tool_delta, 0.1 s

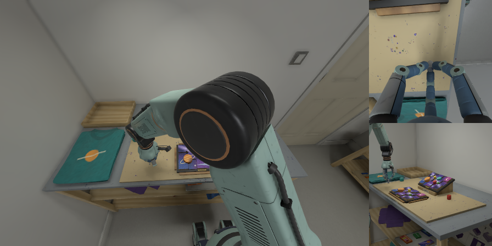R -161 591 284, -1 100 0, -51 0 -86, 11, tips 0 -13 147, 11 6 147, -13 7 146. Base. Camera 678, 0 74 68, 100 0 0

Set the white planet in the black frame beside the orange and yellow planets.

R538449497500501478489t500504498i496497498m504497498 B500500500
